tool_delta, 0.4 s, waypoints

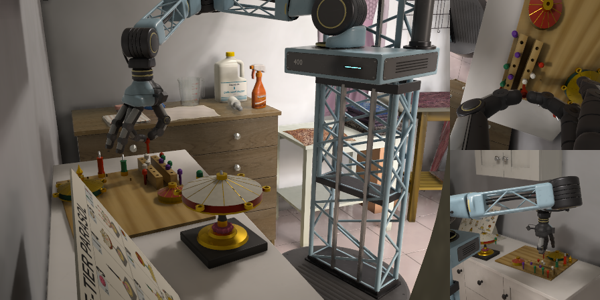R -236 354 1247, -1 100 0, -74 -1 -67, 7, tips 0 -17 158, 30 106 170, 0 13 160, -30 105 171. Base. Camera 1283, -1 30 95, 100 2 0

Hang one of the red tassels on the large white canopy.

R649533464500501505493t500502499i500500500m500497498r500500500 B500500500
